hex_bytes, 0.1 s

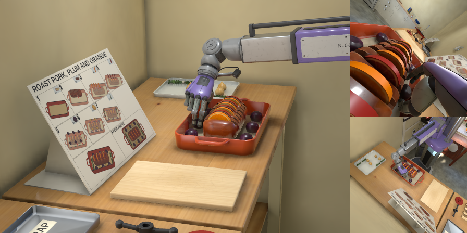R 63 611 1701, -18 98 -6, -29 -11 -95, 51, tips 15 15 122, 24 81 123, 6 80 123, -9 31 78, -18 31 69. Base. Camera 648, -1 33 94, 100 2 0

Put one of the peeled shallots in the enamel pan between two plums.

7DB81C71780080080072E8008008008008008008008008008008008007FE80780D800800800
